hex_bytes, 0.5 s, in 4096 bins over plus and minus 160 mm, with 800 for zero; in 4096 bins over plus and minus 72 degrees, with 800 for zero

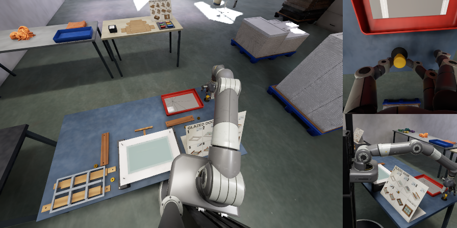R 353 826 739, 0 100 0, -16 0 99, 27, tips 0 -27 176, 30 94 176, 0 24 177, -30 95 176. Base. Head 11 57. Camera 1680, 0 84 54, 100 0 0

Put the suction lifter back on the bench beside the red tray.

8027FC634800800800AB38007678058008FA7738008A27FF8008ED781800800800800800
